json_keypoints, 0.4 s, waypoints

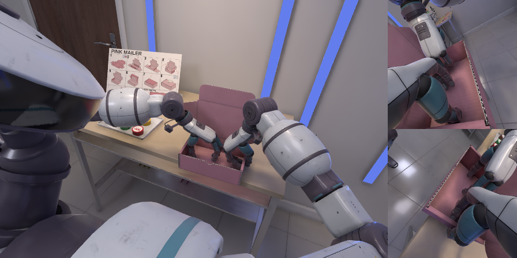R 714 -198 836, 16 -40 -90, 0 91 -41, 10, tips 21 43 151, 29 73 152, 6 74 152. L 698 -41 826, 2 -7 -100, -30 95 -7, 59, tips 21 -18 153, 30 -98 155, 6 -98 155. Base. Camera 43 -249 1445, 76 30 -58, 39 -92 4
{"right": {"points": [695.3, -149.5, 944.8, 713.9, -211.3, 842.5, 714.0, -183.9, 830.4], "thumb": [21.4, 43.2, 151.1], "index": [29.1, 73.1, 152.0], "middle": [5.6, 74.1, 152.4]}, "left": {"points": [696.4, -32.4, 945.8, 686.5, -2.7, 823.3, 710.1, -78.4, 828.8], "thumb": [21.2, -18.1, 153.4], "index": [29.9, -97.9, 154.6], "middle": [5.9, -98.2, 154.6]}, "base": [0.0, 0.0, 0.000]}

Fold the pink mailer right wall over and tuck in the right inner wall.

{"right": {"points": [697.3, -152.8, 934.6, 715.2, -208.0, 829.1, 715.3, -189.0, 821.2], "thumb": [23.4, 60.5, 145.0], "index": [29.3, 63.9, 149.0], "middle": [6.6, 67.9, 150.3]}, "left": {"points": [695.8, -29.2, 928.6, 687.5, -6.1, 805.3, 709.8, -77.5, 813.3], "thumb": [23.0, -23.0, 153.9], "index": [30.1, -98.6, 154.8], "middle": [6.3, -97.6, 154.6]}}
